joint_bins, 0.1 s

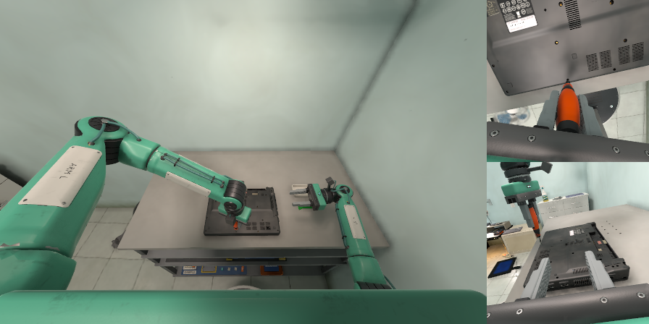R joints 10 18 5 79 -80 99 -90, 525 -228 119, 0 99 -12, 100 1 0, 50. L joints 88 17 -120 115 74 -63 -102, 412 30 120, 0 0 -100, -40 -92 0, 26. Torso joints 767. Base. Head 0 46. Camera 135 -1 759, 69 0 -72, 0 -100 0

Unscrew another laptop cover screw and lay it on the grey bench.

128 128 128 128 128 128 128 116 123 131 133 128 126 123 171 0 128 128 128 128 128 128
